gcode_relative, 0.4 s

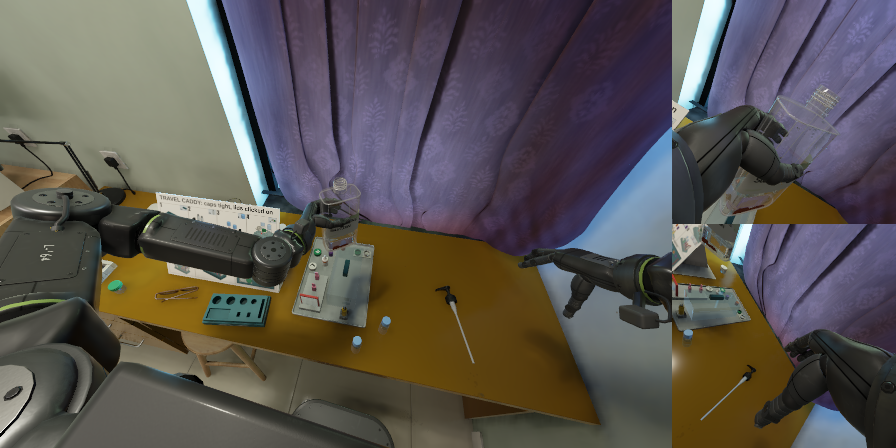R 420 -301 1125, 0 0 -100, 88 48 0, 81, tips 13 -10 103, 17 90 104, 3 89 105, -10 90 102, -23 86 86. L 501 101 1134, 55 -79 -26, -82 -57 0, 43, tips 13 -14 105, 17 -71 107, 3 -70 106, -11 -69 102, -23 -70 92. Base. Head 14 49. Camera 129 19 1530, 64 16 -75, 25 -97 0

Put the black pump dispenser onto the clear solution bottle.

T1 G91 G1 X0.3 Y0.2 Z-0.1 A0.0 B0.0 C0.0 S80.1
T2 G91 G1 X0.3 Y0.1 Z-0.1 A0.0 B0.0 C0.0 S28.7
M100 (base) 7.0 -10.8 9.4
